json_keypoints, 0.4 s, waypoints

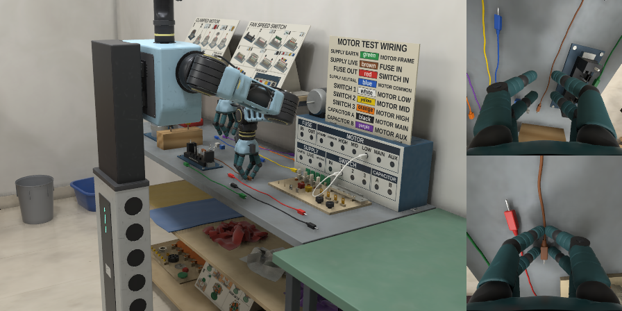R 384 52 816, 0 1 -100, 100 -9 0, 0, tips 18 -6 133, 19 8 133, -19 14 131, -19 -14 131. L 432 277 921, 0 0 -100, -98 -21 0, 20, tips 19 18 131, 19 -18 131, -19 -18 131, -19 18 131. Base. Camera -653 -1585 1437, 49 83 -27, 86 -51 1
{"right": {"points": [383.8, 51.1, 936.4, 373.7, 52.9, 816.4, 393.6, 51.2, 816.4], "thumb": [18.5, -5.7, 132.8], "index": [18.6, 7.9, 132.8], "middle": [-18.6, 13.7, 131.4], "ring": [-18.6, -13.8, 130.9]}, "left": {"points": [431.4, 277.4, 1041.3, 412.2, 272.8, 921.3, 451.2, 281.3, 921.3], "thumb": [18.7, 17.8, 130.9], "index": [18.6, -18.3, 130.9], "middle": [-18.6, -17.9, 131.1], "ring": [-18.6, 17.8, 131.1]}, "base": [0.0, 0.0, 0.000]}

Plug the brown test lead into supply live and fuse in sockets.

{"right": {"points": [384.7, 51.2, 932.2, 374.5, 52.3, 812.3, 394.4, 50.6, 812.2], "thumb": [18.5, 22.6, 113.9], "index": [18.6, -30.8, 103.9], "middle": [-18.6, -23.6, 107.1], "ring": [-18.6, 22.8, 107.7]}, "left": {"points": [432.3, 278.0, 1040.8, 412.8, 273.4, 920.8, 452.1, 281.9, 920.8], "index": [18.6, -19.0, 130.4], "middle": [-18.6, -17.9, 131.2], "ring": [-18.6, 18.6, 130.7]}, "base": [0.0, -0.1, 0.000]}
